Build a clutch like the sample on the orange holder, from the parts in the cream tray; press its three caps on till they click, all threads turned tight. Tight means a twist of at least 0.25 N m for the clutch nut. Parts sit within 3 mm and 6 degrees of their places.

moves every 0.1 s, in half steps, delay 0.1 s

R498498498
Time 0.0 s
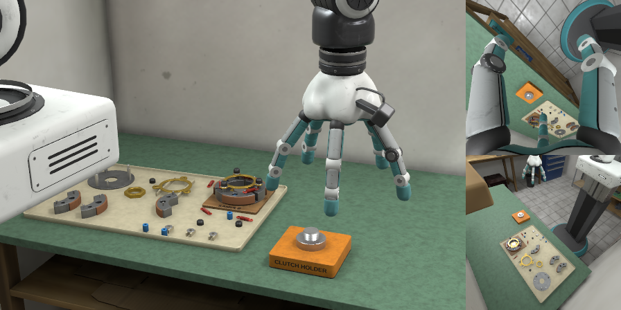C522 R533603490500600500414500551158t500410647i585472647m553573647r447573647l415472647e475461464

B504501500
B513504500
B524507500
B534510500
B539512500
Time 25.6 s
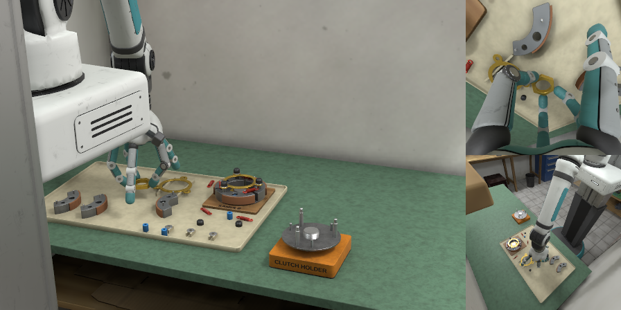C522 R450655615500600500409500540038t500474645i598468641m517522646r484522646l407470644e445509554

R578468436500522500500
R581472432500524500500l502501501
R583474431500524500500i497501501
R583476431498522498500
R583478431498522498500i497501501
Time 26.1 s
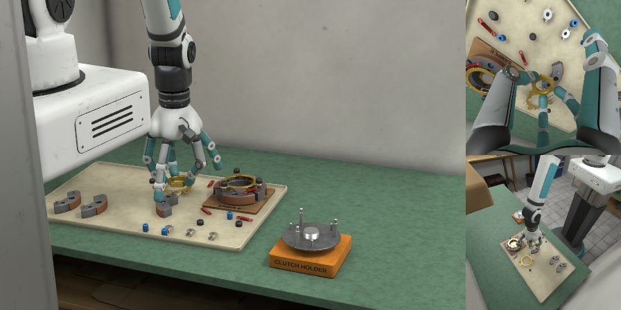C522 R472647597499600501419499559038t500474645i593470643m517522646r484522646l410471645e459496547

R583478431500524500500i497501501m495496497
R583480429500524500500
R583482429498524500500
R583484429498524500500
R585486431500524500500
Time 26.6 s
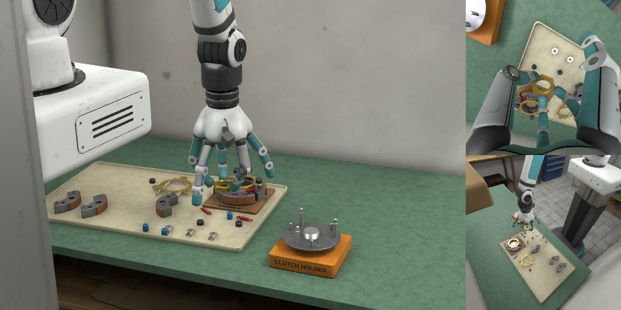C522 R495642578500600500435500576038t500474645i589471645m516522646r483522646l411471645e473488536

R585488429500524500500
R585490429498524498500
R583492429498524498500
R578498434500524500500
R571506441500520500500
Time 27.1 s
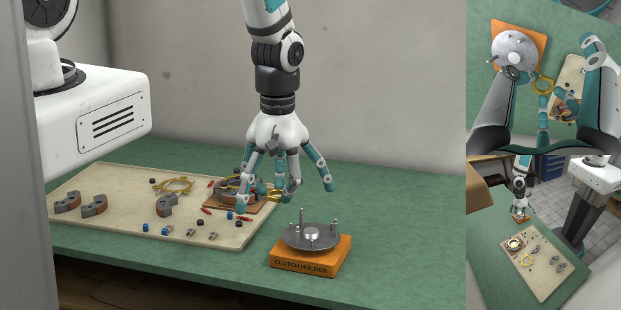C522 R518639560500600500454500589038t500474645i589471645m516522646r483522646l411471645e487486524

R551520457498514498500
R527532477498508498500
R508532491
R500518498
R498506500m496496498r505497498
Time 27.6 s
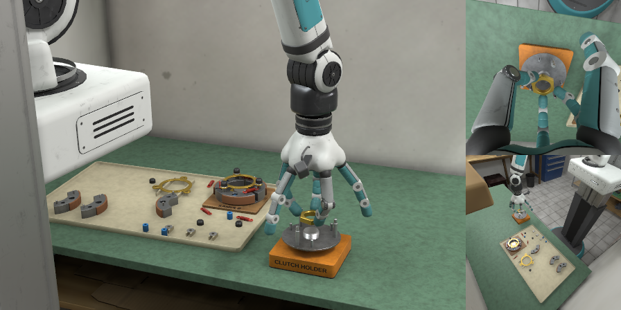C522 R530645550500600500465500594038t500474645i589471645m516522646r483522646l411471645e496491520

hold
R498500498
hold
hold
hold
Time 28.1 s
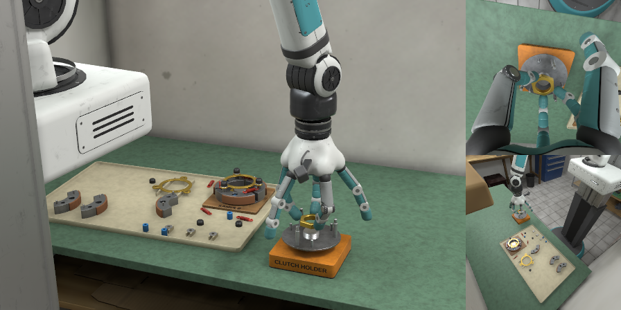C522 R530646550500600500465500594038t500474645i589471645m516522646r484522646l411471645e496492521

hold
R498498500
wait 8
R498506498
R498514498
R498514500
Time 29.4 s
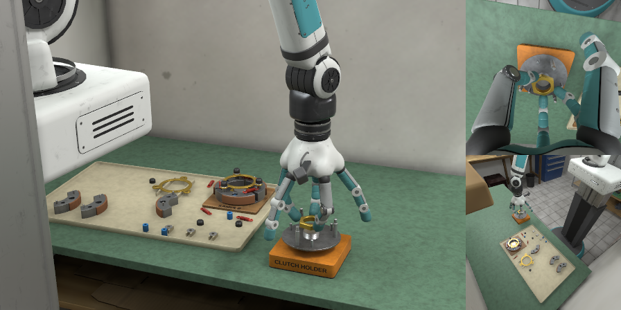C522 R530648550500600500465500594038t500474645i589471645m516522646r484522646l411471645e496493521

R500510500
R500512498
R498514498
R498508498
hold
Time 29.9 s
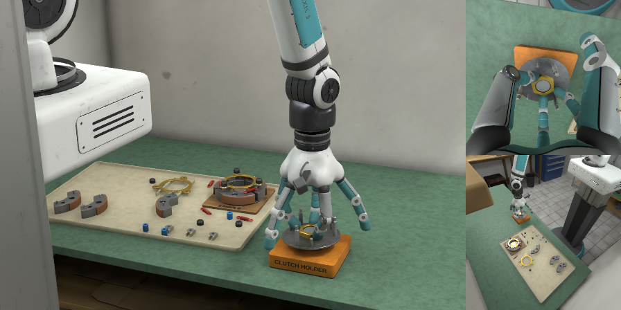C522 R530651550500600500465500594038t500474645i589471645m516522645r484522646l411471645e497496522

hold
R498500498500544500500
R498500498500588500500
R498500498500602500500
R498500498500602500500
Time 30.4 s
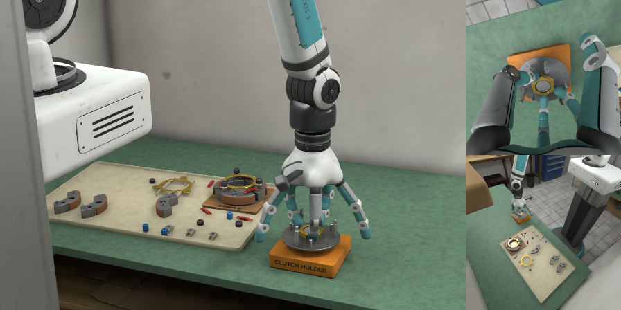C522 R530651550500600500506500600038t500474645i589471645m517522646r484522646l411471645e498496522

R498500498500602500500m494497498r504495498
R498500500500602500500
R498500500500602500500
R498500498500602500500
R498500498500602500500
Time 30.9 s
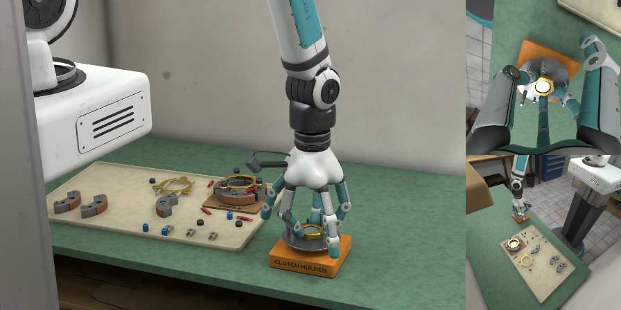C522 R530651550500600500586500551038t500474645i589471645m517522646r484522646l411471645e498496522

R498500498500602500500
R498500498500602500500
R498500498500602500500
R498500500500602500500
R498500500500602500500
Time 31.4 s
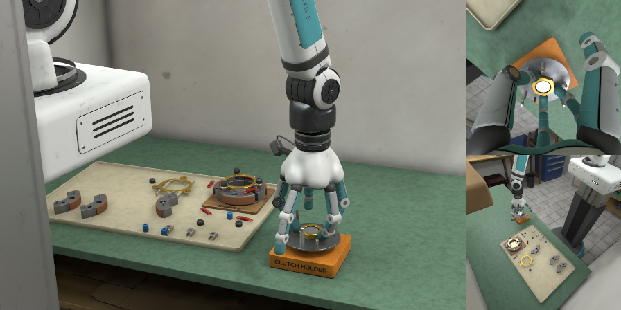C522 R530651550500600500590500457038t500475645i589471645m517522646r484523646l411471645e498496522

R498500498500602500500
R498500498502602500500m493497498r504494497
R498498500502602500500
R498498500500604500500
R498500500500602500500
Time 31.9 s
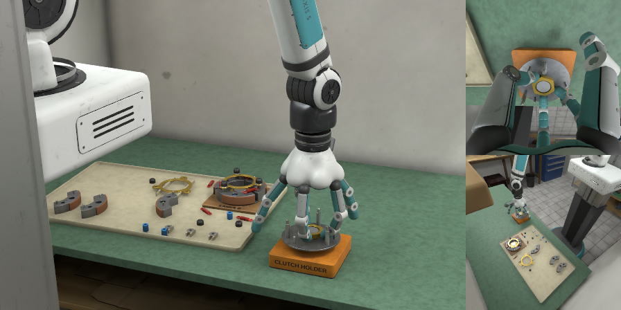C522 R530651550500600500515500401038t500475645i589471645m517523646r484523646l411471645e498496522

R498500500500602500500t500504498
R498498500500596500500
R498498500500558500500
R498500500500520500500m492497497
hold
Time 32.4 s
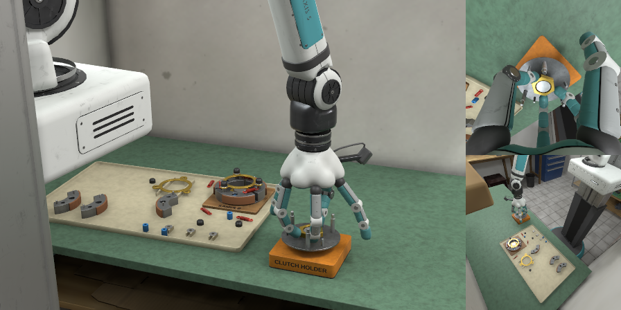C522 R530651550500600500444500417038t500474645i589471645m517523646r484522646l411471645e498496522

R498498500
hold
Rt500503499m495498499r503497499
Rt500501500m499499500r501499500
Rt500499500m500501500r500501500
Rm500501500
Rt500499500m500501500r499501500
Rt500499500
Rt500497500i502500499m501503500r498502500l498499499
Rm501503499
hold
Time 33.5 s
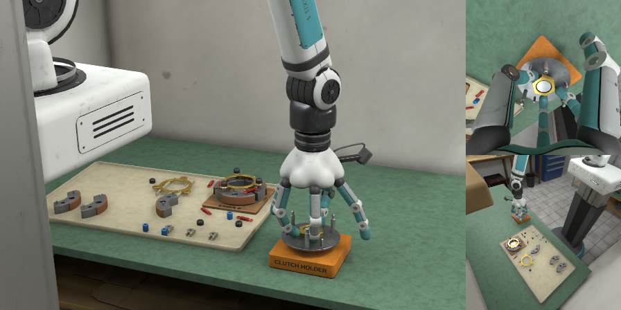C522 R530652550500600500444500417043t500472646i589471645m518524646r483524646l410471645e498496522

hold
R500500498500496500500t500498500m500502500
R500500498500482500500
R500500498500460500500
R500500498500430500500m500499501
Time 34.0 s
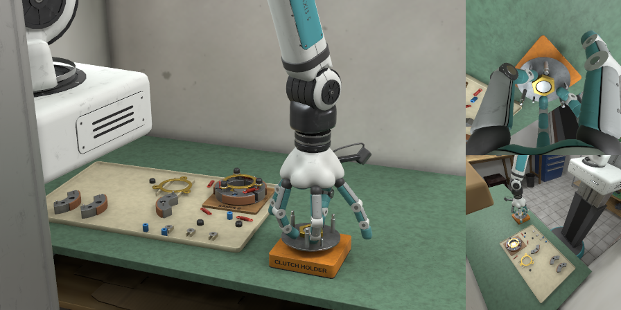C522 R530652550500600500449500414047t500470645i591471644m519527645r482525646l409471644e498497522

R498500498502406500500i504498498l496499498
R500498498502396500500
R500498498500396498500
R500498500500396500500m502498500
R500498500500394500500
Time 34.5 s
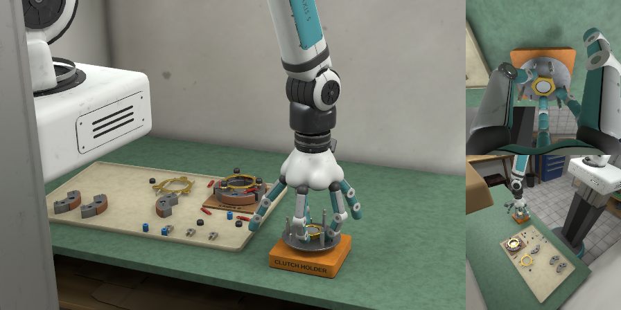C522 R530652550500600500531500405046t500469645i594469642m517527646r482525646l406470643e498496522

R502500498502394500500m503499500
R500500498502396500500m504499500
R500498500500396500500m505500501
R500498500500396500500
R500498500500396500500m505501501
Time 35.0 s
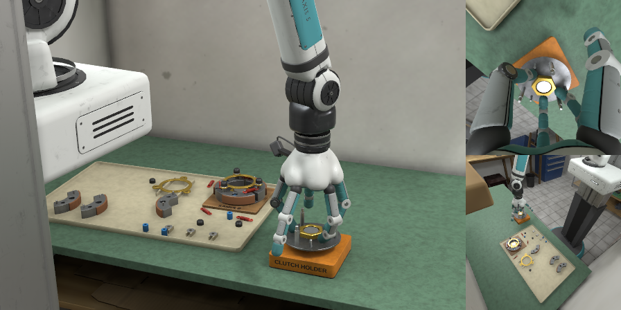C522 R530652550500600500597500475045t500469645i594469642m517525645r482525646l405470643e498496522

R498500500500394500500
R498500500500394502500m504501501
R498500500500396502500m504501501
R498498498500396500500
R498498498500394500500
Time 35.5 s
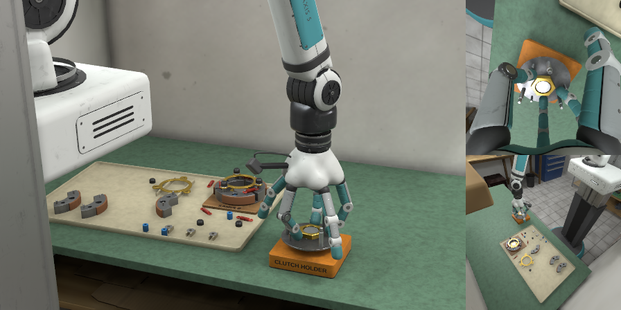C522 R530652550500600500573500568047t500469645i594469642m519526646r482525646l405470643e498497522

R498498498500394500500
R498500498500396500500
R498498498500396500500m502500500
R496498497500396500500
R496498497500394500500
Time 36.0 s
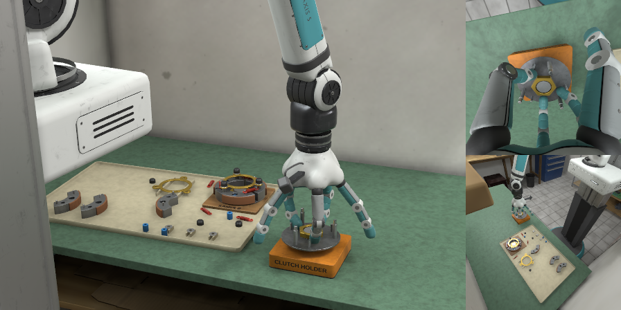C522 R530652550500600500482500598048t500469645i594469642m520527646r482525646l405470643e498497522

R498500500500394500500m501499500
R500500500500396500500
R498498498500396500500
R499498496502396500500
R500498498502396500500m501499500
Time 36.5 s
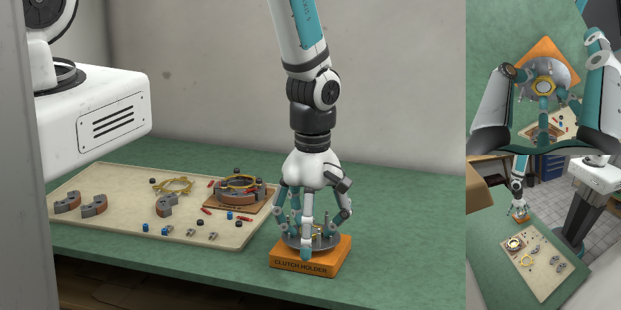C522 R530652550500600500407500538047t500469645i594469642m519526646r482525646l405470643e498497522

R500498498500394500500
R500498498500408500500
R498500498500448500500
hold
R500498498
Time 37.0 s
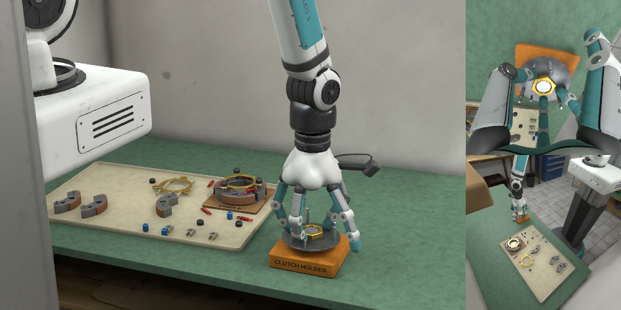C522 R530652550500600499410499457046t500469645i594469642m518526646r482525646l405470643e498497522

hold
Rt500499502i518494487m501499501r500499501l482494487
Rt500502502m498497501r502497501
Rt500503501i515495489
Rt500505500m497496500r503496500
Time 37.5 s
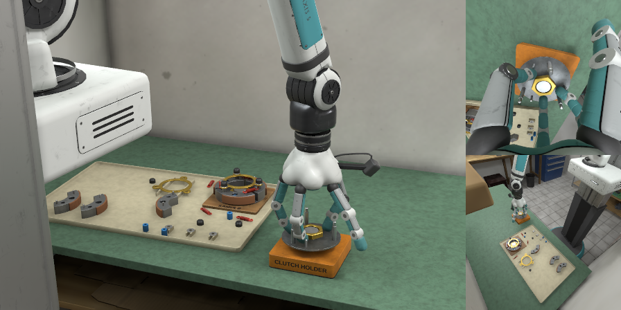C522 R530652550500600499410499457046t500469647i607465634m518525647r482525647l393465634e498497522

Rt500502499m499499499r501499499
Rt500504498i499501501m498497498r502497498l501500500
Rt500507496i496502504m497496497r503495497l504501503
Rt500509496i493502506m496495497r504494497l506502505
R498498498500512500500m497495498r504495498l506502505
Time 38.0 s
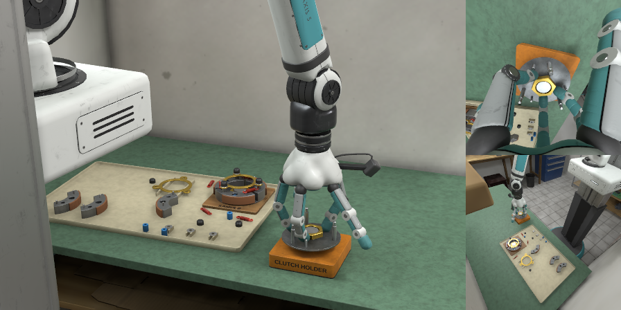C522 R530652550500600500410500457038t500472646i611464631m515522645r484521646l390465632e498497522

R498498498500552500500i494502505l506502505
R498498498500588500500i494502505r503495498l506502505
R498498500500600498500i494502505m496497498l506502504
R498498500500602498500i494502504m495498498r502493497l506502504
R500498500500602500500i497501502m494499498l507502504
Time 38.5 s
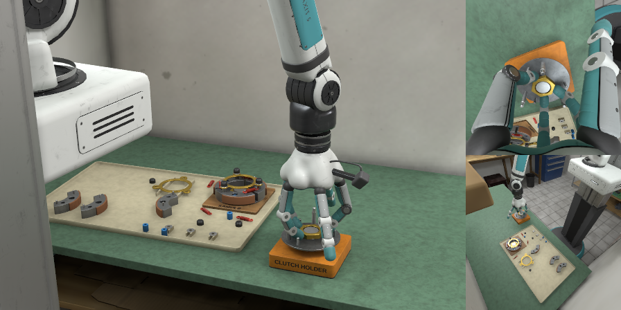C522 R530652550500600500402500521036t500473646i602467639m516519645r486522646l399467639e498497522

R500498500500602500500r501493498l507502504
R500498500500602500500i497501502l507502504
R500498500500602500500
R500498500500602500500r502493497l504501502
R500498500500602500500
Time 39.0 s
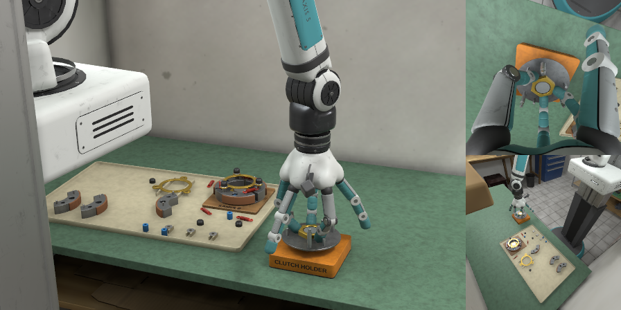C522 R530652550500600500463500593036t500474646i597468642m515520645r485522646l408470644e498497522

R502498498500604500500
R500498498500604500500
R500498498500602500500
R500498498500602500500
R500498498500602500500
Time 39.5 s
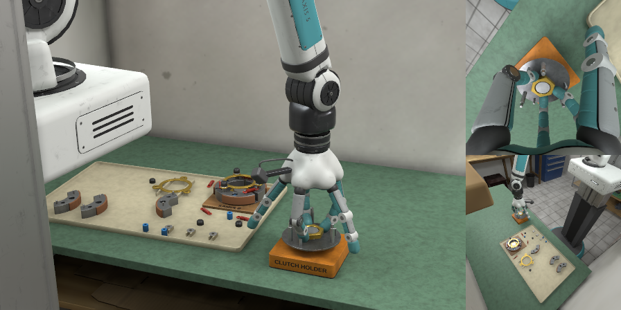C522 R530652550500600500556500583036t500474646i596469642m515520645r485522646l410470645e498497522

R500496498500602500500
R501496496500602500500t500506498m495499499r502492497l501501500
R501498496500602500500
R499498496500604500500
R499498496500604500500
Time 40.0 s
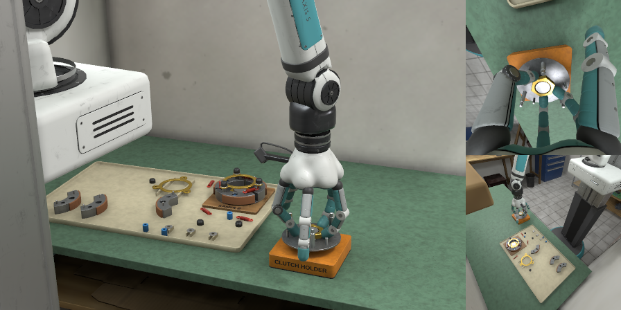C522 R530652550500600500600500500036t500473646i596469642m515520645r485522646l411471645e498497522

R499498496500602500500
R499498496500602500500
R498498498500602500500
R496498497500602500500
R496498497500604500500
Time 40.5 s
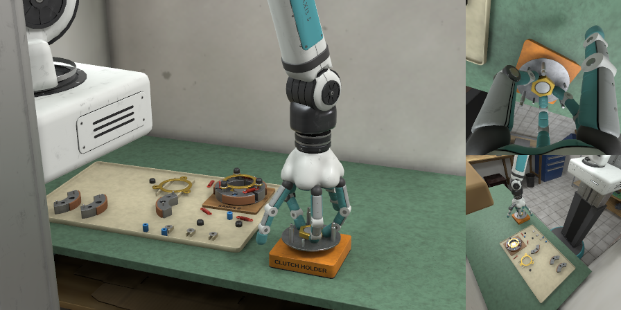C522 R530652550500600500555500417036t500473646i596469642m514521645r484522646l411471645e498497522

R496498497500604500500
R496498497500602500500
R496498497500602500500
R496498499500600500500
R496498499500568500500m496498498r501491497
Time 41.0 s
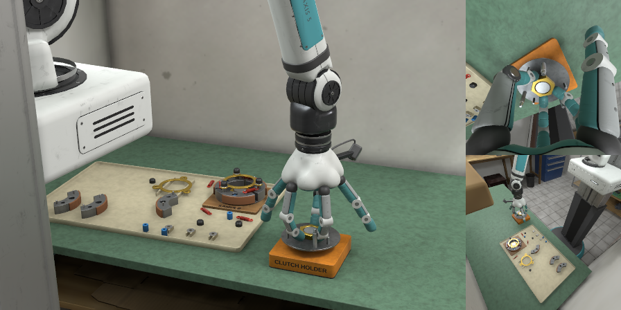C522 R530652550500600500462500408036t500473646i596469642m514521645r485522646l411471645e498497522

R498498500500526500500
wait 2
Rt500504498m498499499r501495498
Rt500501500m499500500r500499500
Rt500499500m500501500r500501500
Rm500501500r499500500
Rt500498500m500501500r499500500
Rm501501500r499501500
Rt500495500i501500499m503504500r497503500l498499499
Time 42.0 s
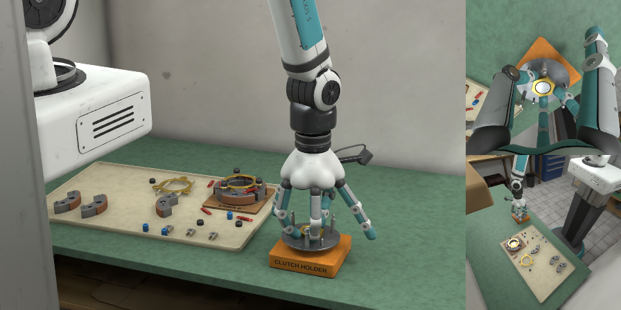C522 R530652550500600500443500418039t500473646i596469642m515522646r483523646l411471645e498497522

Rt500494501
R498498500t500493501m502504500
Rm501503500
R500498500500484500500t500493501m500503500
R500498500500444500500
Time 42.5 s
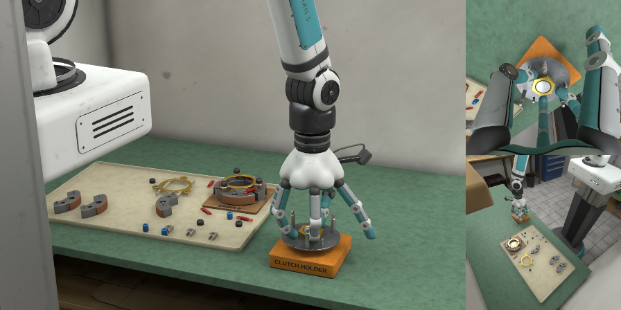C522 R530652550500600500445500417046t500470645i597469641m518525645r481526647l409471644e498497522

R500498500500410500500t500494501m499501500
R500500498500398500500t500499501i502499499m500499501l497499499
R500498498502398500500t500503500m502498501
R500498498502398500500m503498501
R500498498500398500500
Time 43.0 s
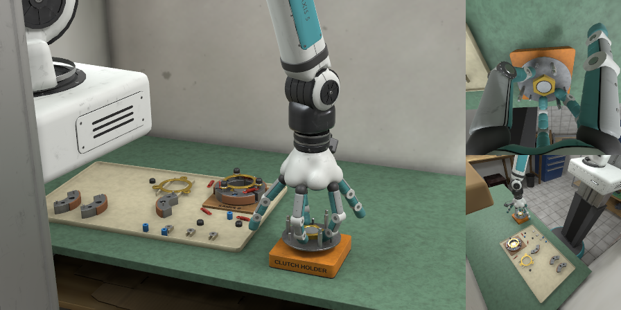C522 R530652550500600500527500404049t500466646i599468640m515526646r481526647l406470643e498496522

R500500498500398500500m504499500
R502500500500398500500
R502500500500398500500
R500500500500398502500m505500501
R500500500500398502500
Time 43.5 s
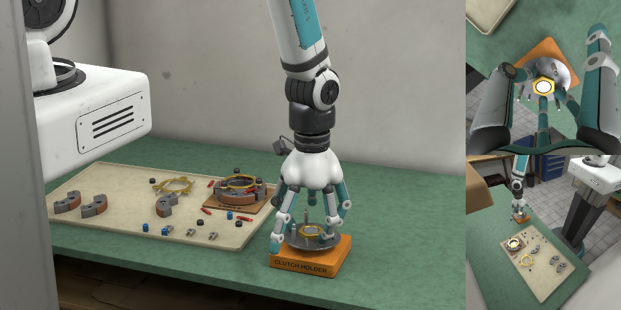C522 R530652550501600500595499468047t500467646i599468640m515525645r481526647l406470643e498496522

R498500498500398500500m506501502
R498500498502396500500
R498500500500396502500
R498500500500398500500
R498500500500398500500m506501501
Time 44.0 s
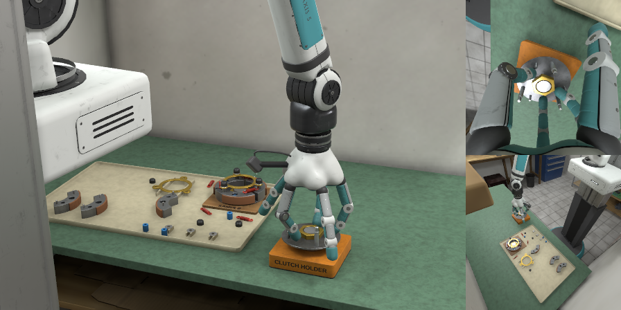C522 R530652550500600500579500562047t500467646i599468640m516524645r481526646l406470643e498496522

R498500500500398500500
R498500500500398500500m505503501
R496500497498398500500
R496498497498398500500m503502501
R496498497500398500500
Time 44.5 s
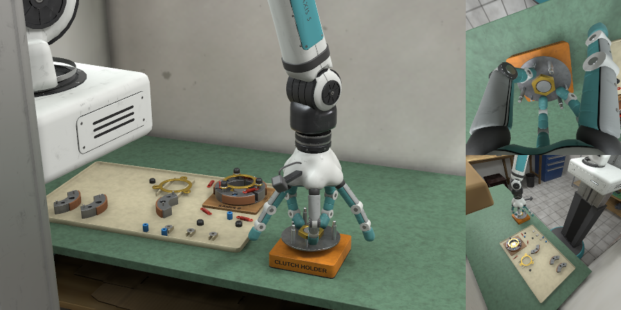C522 R530652550500600500493500600049t500467646i599468640m520526646r481526646l406470643e498497522

R496498497500398500500
R498500498500398500500m501500500
R498500498500398500500m501499500
R498498498500398500500
R498498498500398500500m501498500
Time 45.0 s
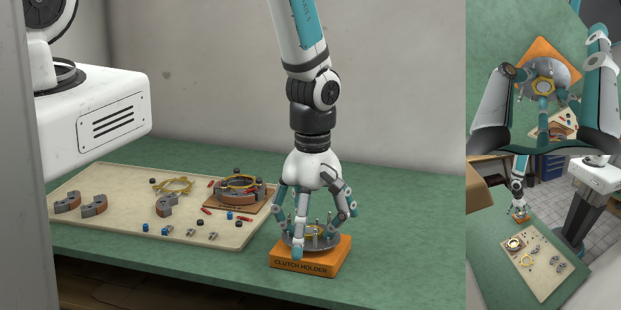C522 R530652550500600500413500550049t500467646i599468640m519527646r481526646l406470643e498497522

R500498498500398500500m500498500
R500498498500396500500
R498498498500402500500
R498500498502438500500
R500500498502478500500m502499500
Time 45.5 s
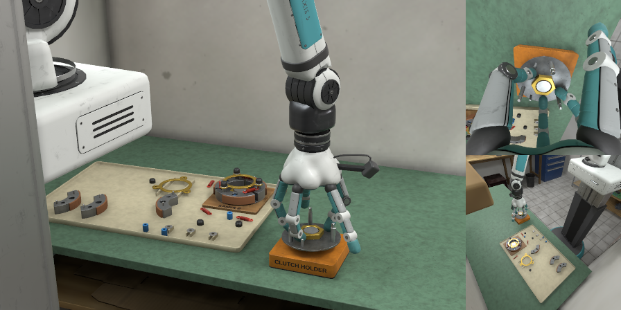C522 R530652550500600500408500461048t500467646i599468640m517525646r481526646l406470643e498496522

R501500496500496500500
hold
R500498498
Ri514496489m503500501r501499500l481494486
Rt500504500m500498501r503497500
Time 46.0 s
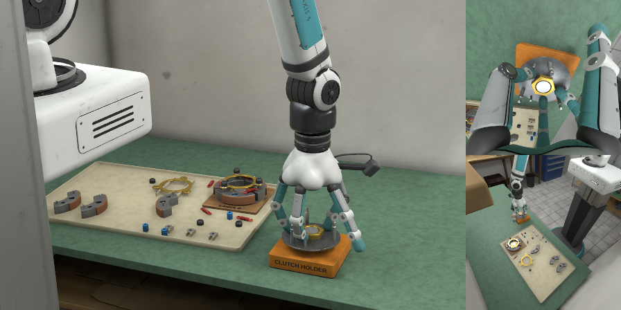C522 R530652550500600500410500457047t500467646i600468640m517525645r481526646l406469643e498497522

Rm499498501r503496500
Rt500504500m499497501r503496500
Rt500504500m501500500r503496500
Rt500504500
Rt500501499m499498499r501499499
Rt500503498i498500502m497494498r503497498l503501503
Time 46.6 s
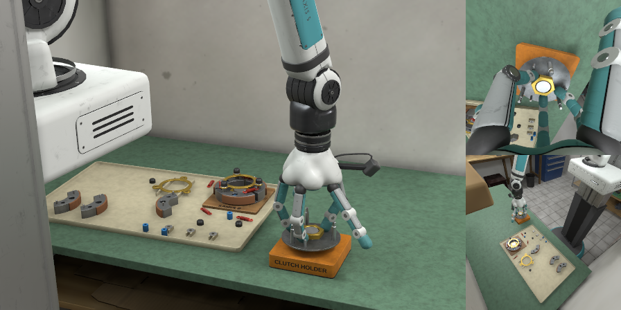C522 R530652550500600500410500457039t500473647i613464629m517524646r484522647l387464629e498497522

Rt500506497i495501505m495492497r504494497l506502505
Ri494502505r505494497
R500498498500504500500t500506497i494502505l506502505
R500498498500538500500i494502505l506502505
R500498498500580498500i494502505l506502505
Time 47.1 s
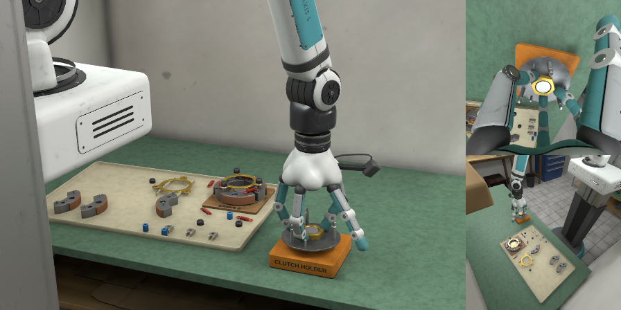C522 R530652550500600500408500462037t500474645i606466635m516523646r485521646l394466635e498497522

R500498498500598498500i494502505l506502504
R500498498500602500500t500506498r503494497l506502504
R500498498500604500500m495495498l507502504
R498498498500602500500l507502504
R498498498500602500500
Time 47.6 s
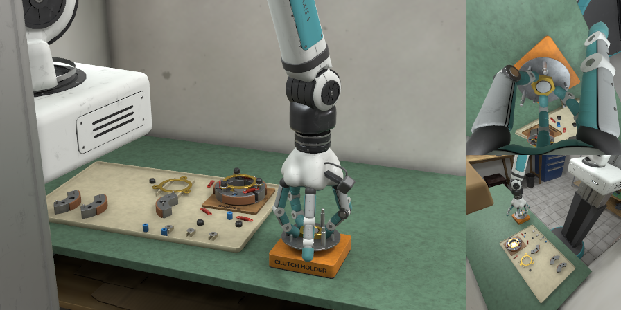C522 R530652550500600500414500552037t500474646i600468640m516522646r486521646l403469641e498497522

R498498498500602500500m494495497l505502503
R498498498500602500500
R498498498500602500500
R498498498500602500500t500505498m495495498r503495498l502500501
R498498498500604500500t500506497m495494497r503494497l501500500
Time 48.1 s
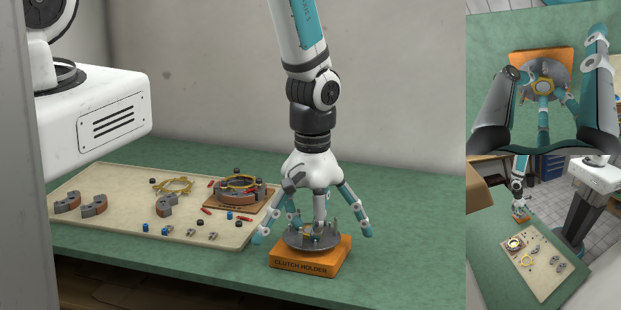C522 R530652550500600500495500600037t500474646i600468640m515522646r485521646l409471645e498497522

R498498498500604500500
R498498498500602500500l501500500
R498498498500602500500t500505498m496495498r503495498
R498498498500602500500t500506497m495495497r504494497
R498498498500602500500
